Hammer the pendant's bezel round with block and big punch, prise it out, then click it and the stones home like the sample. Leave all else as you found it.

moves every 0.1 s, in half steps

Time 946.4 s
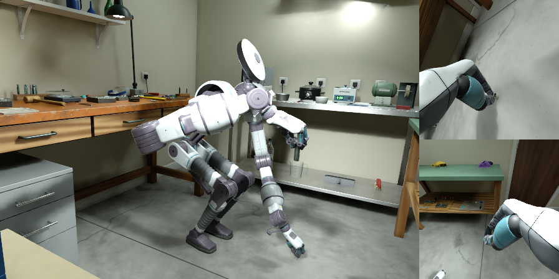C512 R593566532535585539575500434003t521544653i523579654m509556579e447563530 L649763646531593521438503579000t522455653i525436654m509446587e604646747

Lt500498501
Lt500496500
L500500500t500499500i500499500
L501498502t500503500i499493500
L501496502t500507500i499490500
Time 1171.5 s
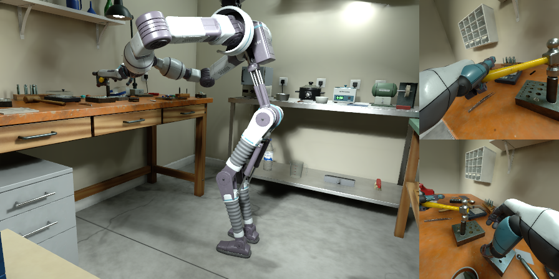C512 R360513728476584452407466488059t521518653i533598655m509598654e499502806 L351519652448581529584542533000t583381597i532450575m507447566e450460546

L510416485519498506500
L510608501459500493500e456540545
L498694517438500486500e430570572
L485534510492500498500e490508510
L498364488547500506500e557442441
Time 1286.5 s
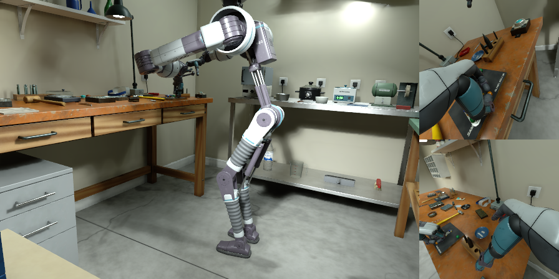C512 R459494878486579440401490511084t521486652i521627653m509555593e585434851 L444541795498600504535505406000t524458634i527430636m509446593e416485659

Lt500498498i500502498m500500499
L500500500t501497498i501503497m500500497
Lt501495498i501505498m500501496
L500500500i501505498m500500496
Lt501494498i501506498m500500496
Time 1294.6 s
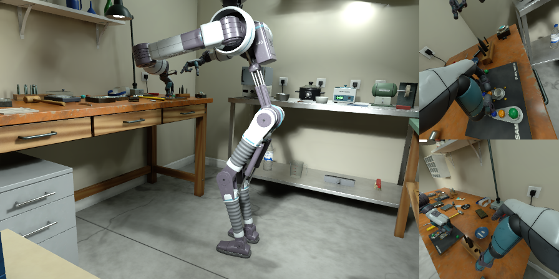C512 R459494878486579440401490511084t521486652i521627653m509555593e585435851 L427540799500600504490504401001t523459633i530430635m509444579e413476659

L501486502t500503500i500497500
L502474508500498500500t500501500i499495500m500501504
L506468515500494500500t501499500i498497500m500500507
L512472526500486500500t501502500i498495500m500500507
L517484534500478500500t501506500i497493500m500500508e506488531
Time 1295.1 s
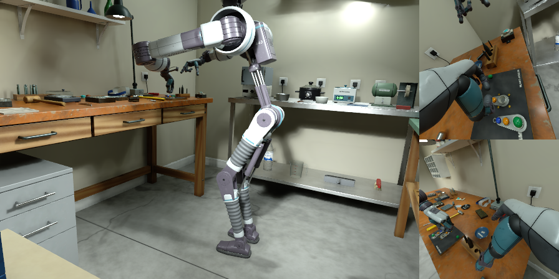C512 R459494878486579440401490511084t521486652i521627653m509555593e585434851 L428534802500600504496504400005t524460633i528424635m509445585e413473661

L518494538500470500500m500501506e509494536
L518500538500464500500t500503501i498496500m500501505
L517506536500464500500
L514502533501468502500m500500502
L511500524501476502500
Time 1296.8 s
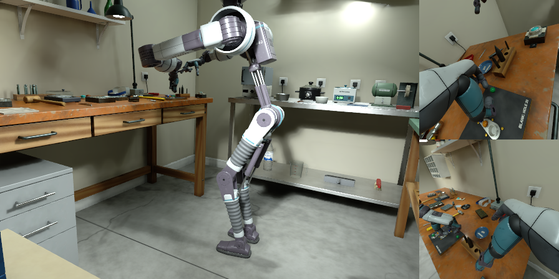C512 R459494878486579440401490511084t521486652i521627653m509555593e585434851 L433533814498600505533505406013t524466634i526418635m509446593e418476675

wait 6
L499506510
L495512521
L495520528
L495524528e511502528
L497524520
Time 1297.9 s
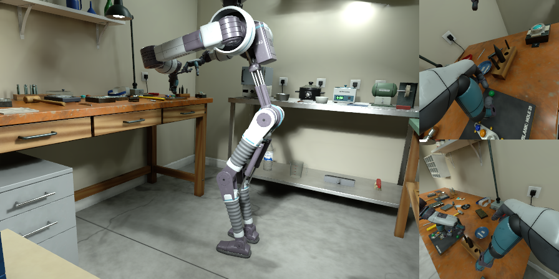C512 R459494878486579440401490511084t521486652i521627653m509555593e585434851 L432537820499600504533504406013t524466634i526418635m509446593e420477680

L497518506t500498500i500502500
L500512500t500495500i500505500
L502506499
L502504499i500505500
Li500505500
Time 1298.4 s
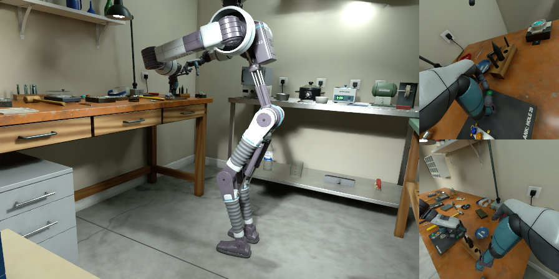C512 R459494878486579440401490511084t521486652i521627653m509555593e585434851 L432540820498600505533505406006t524461634i526423635m509446593e420478680

Lt500499500i500505500
Lt500497500i501505500
Lt500496500i501505500
Lt500499500i500502500
Lt500498498i500503498m500500499
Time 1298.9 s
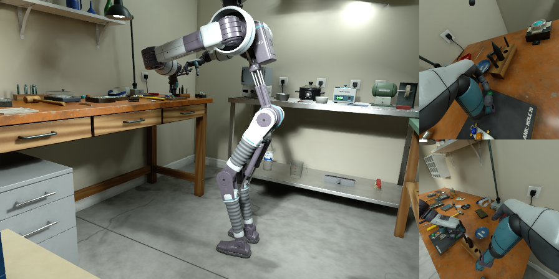C512 R459494878486579440401490511084t521486652i521627653m509555593e585434851 L432540820498600505533505406002t524460634i527428636m509446593e420478680

Lt501494496i501506496m500500496
Lt501491495i501508495
Lm500500496
Lt501490496i502509496m500500496
Lm500500496
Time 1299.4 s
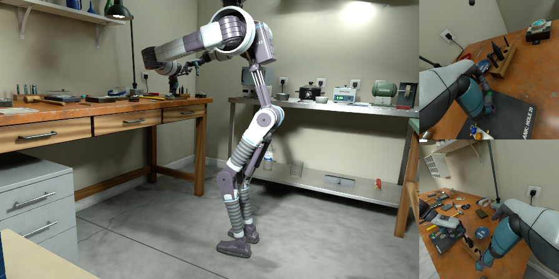C512 R459494878486579440401490511084t521486652i521627653m509555593e585434851 L432540820498600505533505406002t524460634i527428636m509446587e420478680

L500498500m500500496
hold
Li501509495m500500496
hold
Lm500500497
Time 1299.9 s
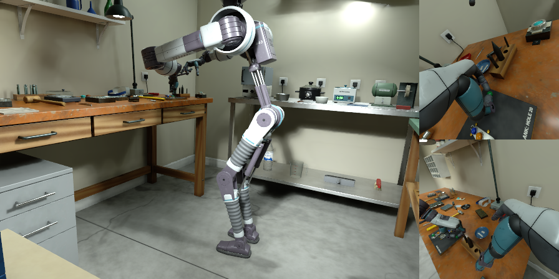C512 R459494878486579440401490511084t521486652i521627653m509555593e585434851 L432540820498600505533505406002t524460634i527428636m509446581e420478680

Lm500499498
hold
hold
L500494500
L499488498
L498474492
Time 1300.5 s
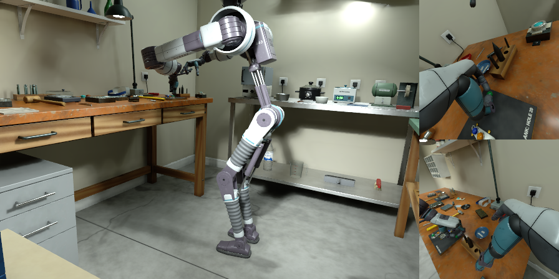C512 R459494878486579440401490511084t521486652i521627653m509555593e585434851 L432539820498600505533505406003t524460634i527428636m509445579e420477680

L499466485
L497462470500496500500
L496466455497494499500
L494476439497492499500e478486448
L493488429500488500500e478492439
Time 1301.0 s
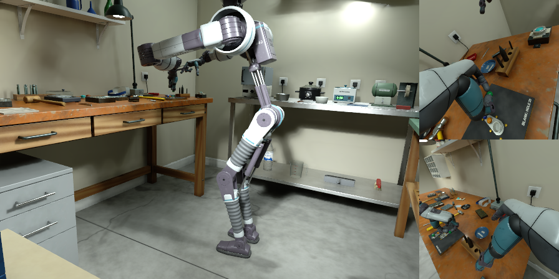C512 R459494878486579440401490511084t521486652i521627653m509555593e585434851 L431530810498600504537505407003t524460634i527428636m509445579e416474671

L493500424500486500500e482502434
L492504422499486498500e487506434
L494504426499486498500e489504438
L495504432497486499500
L494502448497490499500
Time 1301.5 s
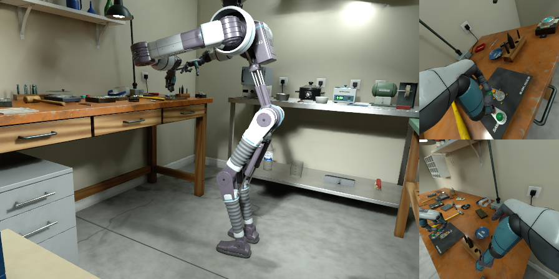C512 R459494878486579440401490511084t521486652i521627653m509555593e585434851 L429530790498600504549505413003t524460634i527428636m509445579e412475654

L496500468498494501500
L499502485498496501500
hold
hold
hold
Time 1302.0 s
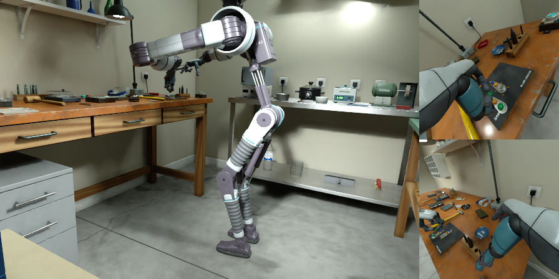C512 R459494878486579440401490511084t521486652i521627653m509555593e585434851 L429530786497600504552504415003t524460634i527428636m509445579e412476650

hold
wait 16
L501500502
L502504508t502487494i503513492
L506506515t502486493i503514491
L512512526t502485493i503515491
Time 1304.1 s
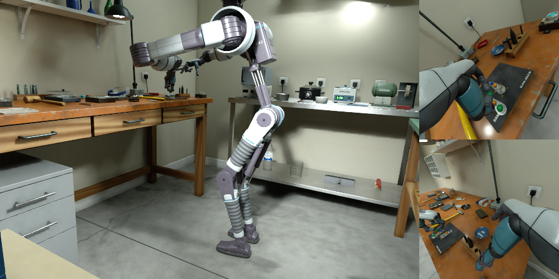C512 R459494878486579440401490511084t521486652i521627653m509555593e585434851 L429531787498600503552504415003t524460634i527428636m509445579e412476652

L514514533m500500499
L514516533e508506535
L513516527e506504528
L506518515
L503518505
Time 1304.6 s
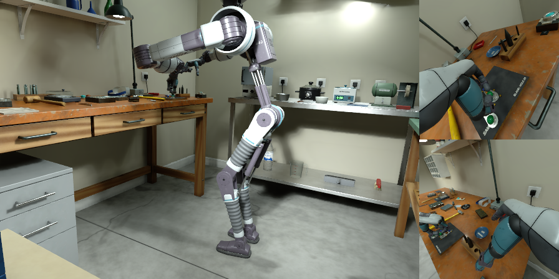C512 R459494879486579440401490511084t521486652i521627653m509555593e585434851 L433536795498600503552504415003t524460634i527429636m509445578e414478659

L501514502
L500512500
L500512500
L500514500
L500518500
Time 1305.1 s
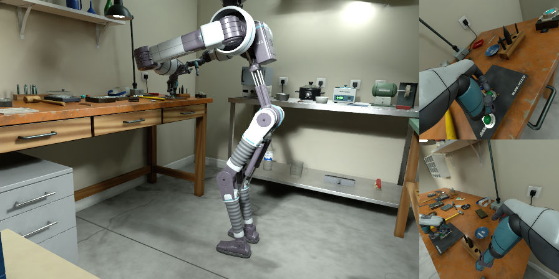C512 R459494878486579440401490511084t521486652i521627653m509555593e585434851 L433538795497600504552504415003t524460634i527428636m509445578e415480659

L500522500
L500526500
L502526499
hold
L500526500
hold
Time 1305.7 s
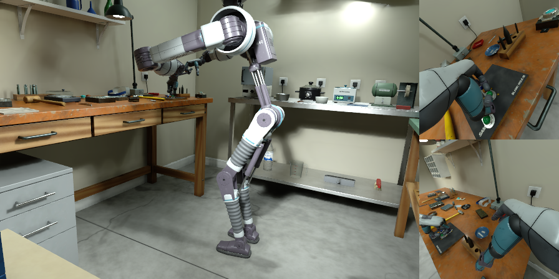C512 R459494878486579441401490511084t521486652i521627653m509555593e585434851 L433539795498600504552505415003t524460633i528428635m509445578e415481659

hold
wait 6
L502520499
L502516499t501488495i501511495
L500508500t500496499i500504499
L499504498t500501500i501500500
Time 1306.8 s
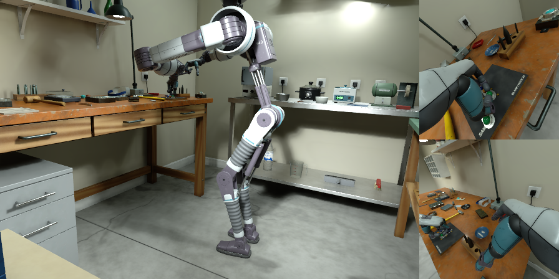C512 R459494878486579440401490511084t521486652i521627653m509555593e585434851 L433539795498600504552504415003t524460633i527428635m509445578e415481660

L499502498i500499500
L499500498t500502500e497492499
L500494500t500502500i500498500
L500484500t500503500i500497500m500500501
L502468499t500501500i499495500m500501507
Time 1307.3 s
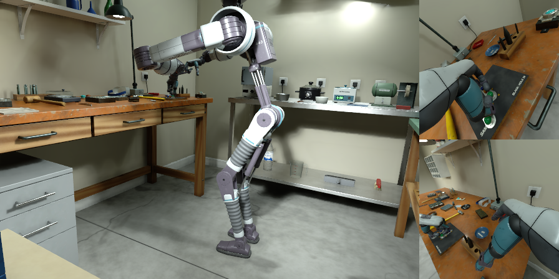C512 R459494878486579440401490511084t521486652i521627653m509555593e585434851 L433537795497600503552504415007t524463633i527426635m509445579e414480660

L501452497502502499500t500499500i499497500m500502509
L496438489507504496500t501502500i499495500m500501509e487470477
L492432477511506492500t501506500i499493500m500500507
L489432463518510488500t501509501i499490500
L485436451524512485500t500510501i499490500m500499503
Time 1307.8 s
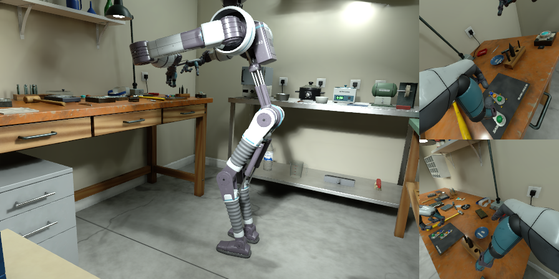C512 R459494879485579440401490511084t521486652i521627653m509555593e585434851 L432521791503599512548509413017t524468633i526416635m509446591e411474650

L481438444529514482500t499511504i498490503e494498389
L481438444530514479500t497511510i497490509
L484442445528514480500t496510514i498493512
L485450451527514483500t498509514i498491515
L488462466520510487500t501510509i499494509
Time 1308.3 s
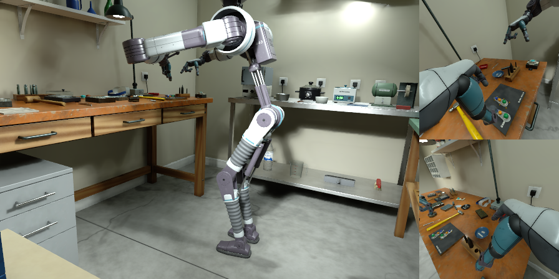C512 R459494878486579440401490511084t521486652i521627653m509555593e585434851 L428504777520591536539526412042t521485649i522400650m509445593e411474622

L492476477513506491500t502510505i500489505
L496490489506504494500t502510501i500488501
Lt502512500i500487500
Lt500512500i500489500
Lt498512500i500490500
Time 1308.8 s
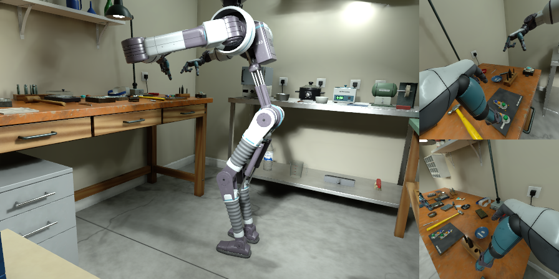C512 R459494878486579440401490511084t521486652i521627653m509555593e585434851 L427500774525588540538529412070t524503653i521381654m509445593e412473616

Lt498510499i500491499
L500500500i500494498
Lt500503499
Li500497499
hold
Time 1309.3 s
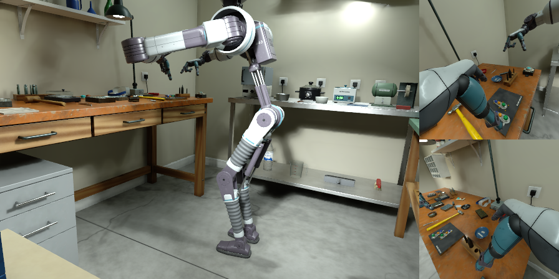C512 R459494878486579440401490511084t521486652i521627653m509555593e585434851 L427500774525588540538529412083t522513652i521375654m509445593e412473616

hold
hold
hold
hold
hold
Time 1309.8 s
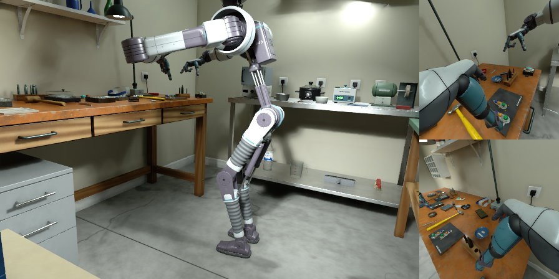C512 R459494878486579440401490511084t521486652i521627653m509555593e585434851 L427500774525588540538529412085t522514652i521372653m509445593e412473616

hold
hold
hold
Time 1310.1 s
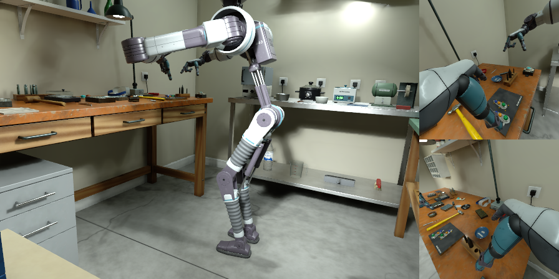C512 R459494878486579440401490511084t521486652i521627653m509555593e585434851 L427500774525588540538529412085t522514652i521372653m509445593e412473616

hold
hold
hold
hold
hold
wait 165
done
